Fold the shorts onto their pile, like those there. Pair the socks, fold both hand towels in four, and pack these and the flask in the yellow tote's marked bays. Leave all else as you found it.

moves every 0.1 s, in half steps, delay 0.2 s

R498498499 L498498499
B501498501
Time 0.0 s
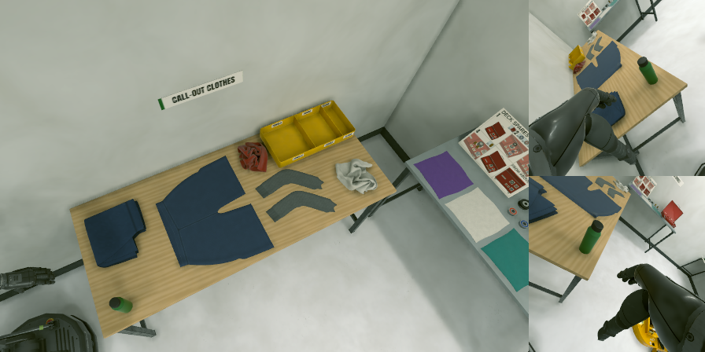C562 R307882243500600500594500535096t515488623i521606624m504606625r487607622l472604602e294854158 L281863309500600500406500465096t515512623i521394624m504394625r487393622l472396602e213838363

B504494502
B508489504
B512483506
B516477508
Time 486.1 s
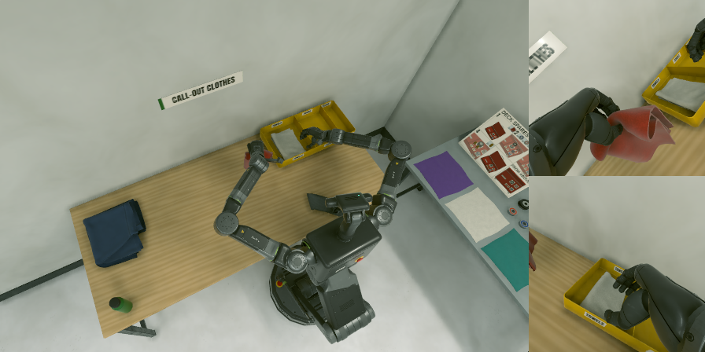C562 R572883506465594497447483583044t515517624i521576625m504576626r487576621l473578609e675833459 L506858475493594532516533407009t509462623i517439625m504438626r487442622l472443610e474828367

L496488514506468499500
L494490513506470499500
L495494511504476501500e519488525
L497496508504480501500e519486522
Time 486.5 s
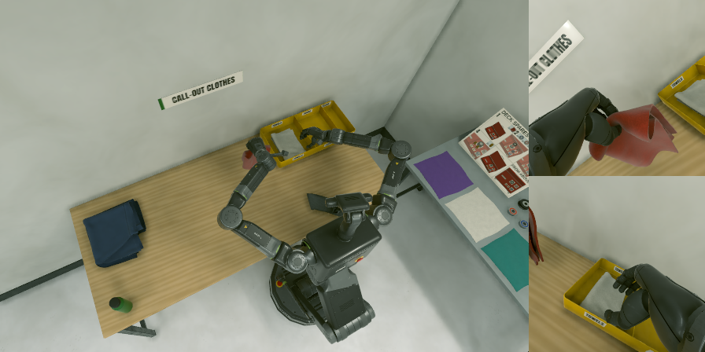C562 R572883506465594497447483583044t515517624i521576625m504576626r487576621l473578609e675833459 L505857478486593533535536413009t507462623i517440625m504438626r487441622l472443610e478826373

L498496503t512463481i503522491
L498498499502494501500
hold
L499498497m500514494
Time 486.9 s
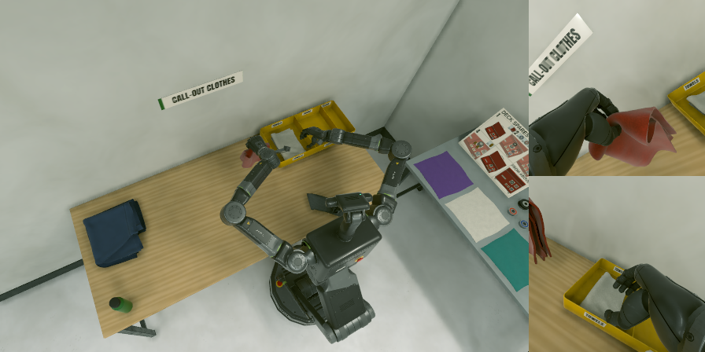C562 R572883506465594497447483583044t515517624i521576625m504576626r487576621l473578609e675832459 L504857479483593533543538418009t508462623i519440625m505438626r487441622l472443610e480824375

hold
hold
hold
L498498496
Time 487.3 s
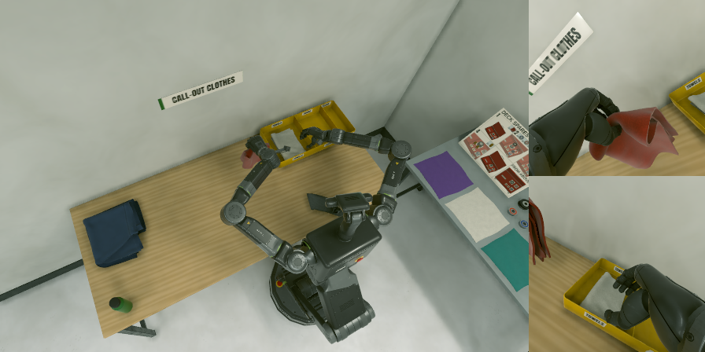C562 R572883506465594497447483583044t515517624i521576625m504576626r487576621l473578609e675832459 L504857480483593533543538418009t508462623i519440625m504438626r487441622l472443610e480824375

hold
hold
hold
hold
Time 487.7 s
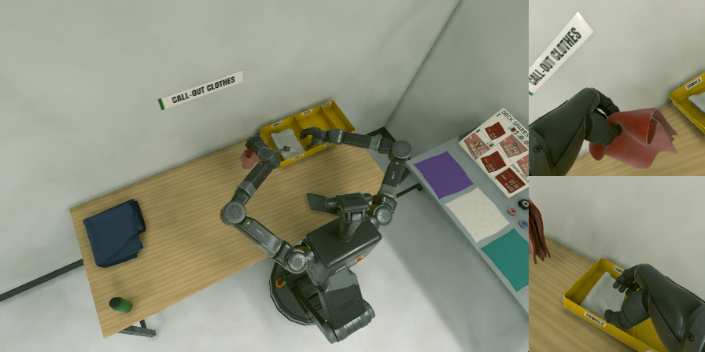C562 R572883506465594497447483583044t515517624i521576625m504576626r487576621l473578609e675832459 L504857479483593533542538418009t508462623i519440625m504438626r487441622l472443610e480824375

B500498500
B500492500
B500482500
B500471500
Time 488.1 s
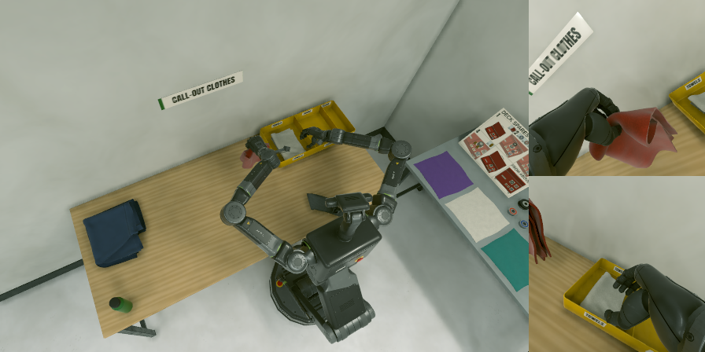C562 R572883506465594497447483583044t515517624i521576625m504576626r487576621l473578609e676832460 L504857480483593533543538418009t508462623i519440625m504438626r487441622l472443610e481824376

B500461500
B501452500
B501446500
B500443500
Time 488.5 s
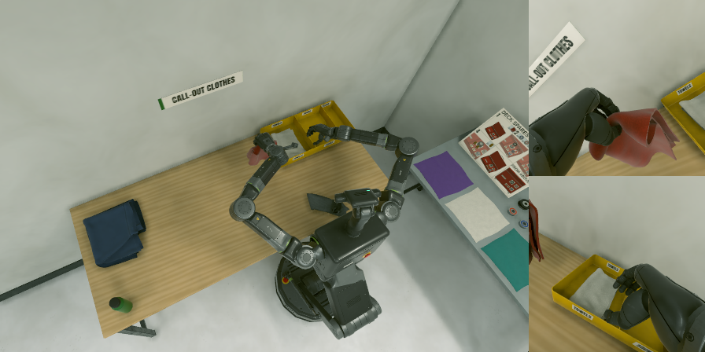C562 R587883514465594497447483583044t515517624i521576625m504576626r487576621l473578609e691833467 L519857487483593533543538418009t508462623i519440625m504438626r487441622l472443610e496824384

B500440500
B501440501
B501443500
B500447500
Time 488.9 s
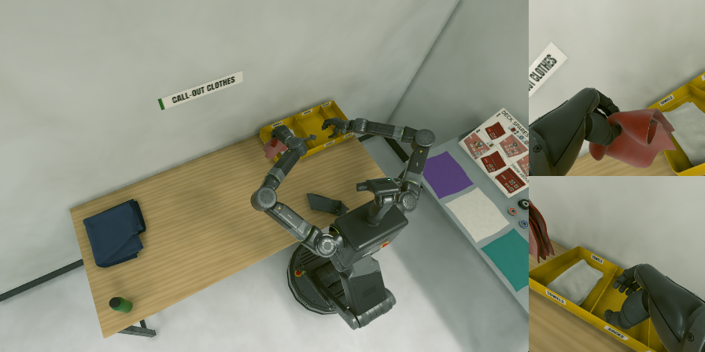C562 R609883526465594497447483583044t515517624i521576625m504576626r487576621l473578609e713832479 L541857499483593533543538418009t508462623i519440625m504438626r487441622l472443610e518824395

B500454500
B500461500
B500470500
B500481500
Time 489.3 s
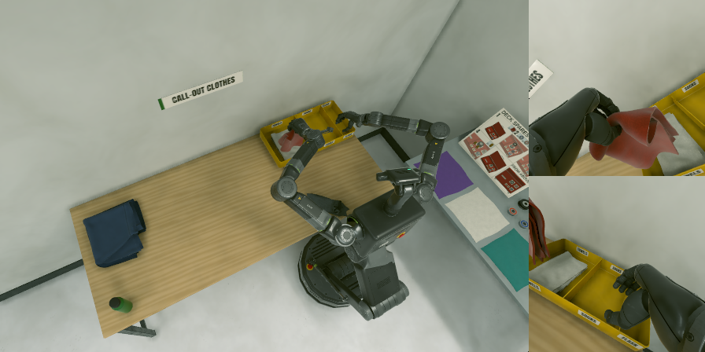C562 R630883537465594497447483583044t515517624i521576625m504576626r487576621l473578609e731832489 L562857510482593533542538418009t508462623i519440625m504438626r487441622l472443610e536824405

B501492500
hold
hold
hold
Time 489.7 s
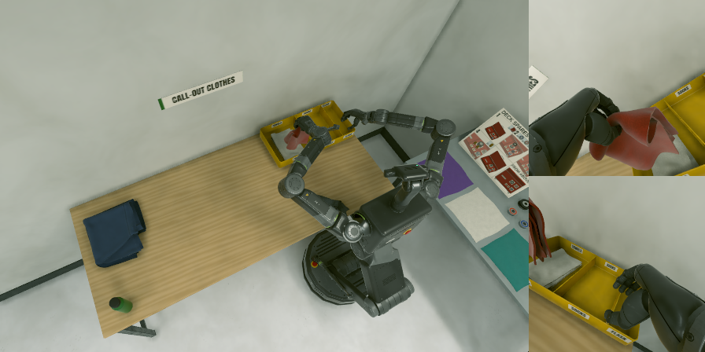C562 R632883538465594497447483583044t515517624i521576625m504576626r487576621l473578609e735832492 L564857512482593533543538418009t508462623i519440625m504438626r487441622l472443610e540824407

hold
hold
hold
hold
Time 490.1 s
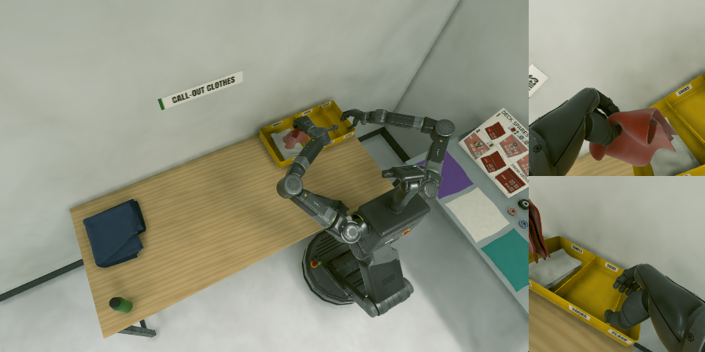C562 R632883538465594497447483583044t515517624i521576625m504576626r487576621l473578609e736832491 L564857512482593533542538418009t508462623i519440625m504438626r487441622l472443610e540824408

hold
hold
hold
hold
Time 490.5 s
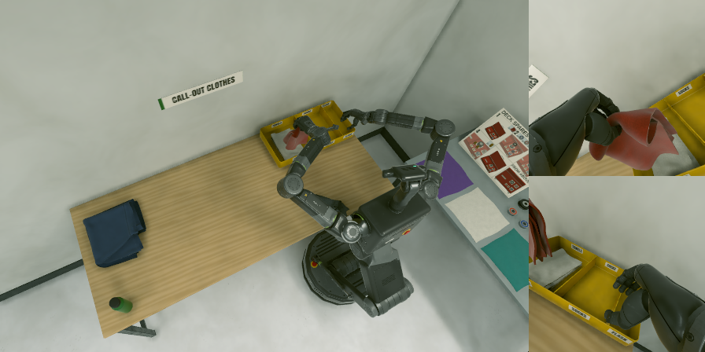C562 R632883538465594497447483583044t515517624i521576625m504576626r487576621l473578609e736832491 L564857512483593533543538418009t508462623i519440625m504438626r487441622l472443610e541824408

hold
hold
hold
hold
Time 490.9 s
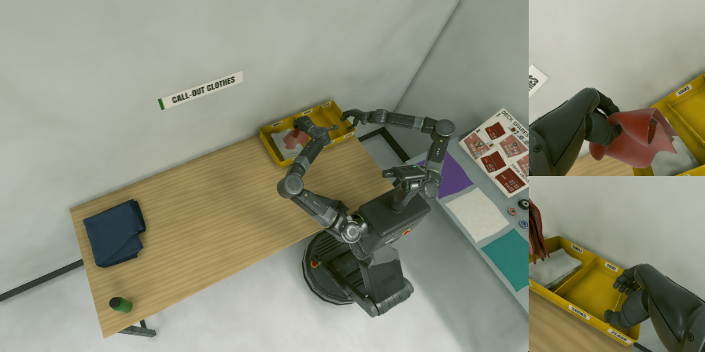C562 R632883538465594497447483583044t515517624i521576625m504576626r487576621l473578609e736832491 L564857512483593533543538418009t508462623i519440625m504438626r487441622l472443610e541824407

hold
hold
hold
hold
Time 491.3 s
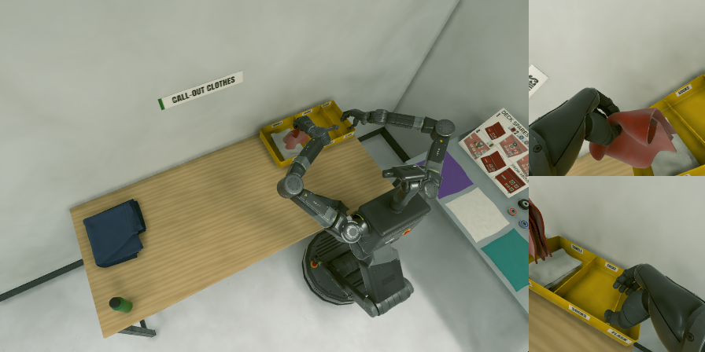C562 R632883538465594497447483583044t515517624i521576625m504576626r487576621l473578609e736832491 L564857512483593533543538418009t508462623i519440625m504438626r487441622l472443610e541824407

hold
hold
hold
hold
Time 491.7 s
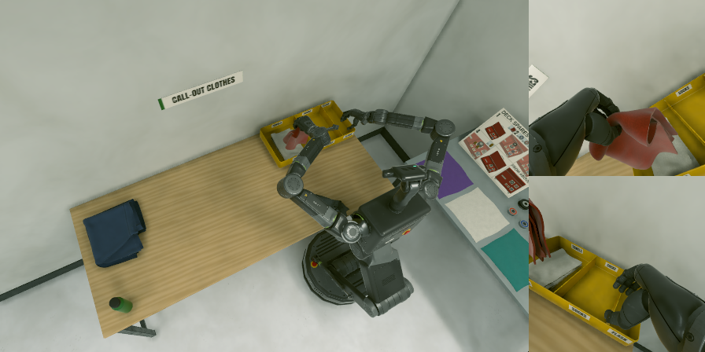C562 R632883538465594497447483583044t515517624i521576625m504576626r487576621l473578609e736832491 L564857512483593533543538418009t508462623i519440625m504438626r487441622l472443610e541824407

hold
hold
hold
hold
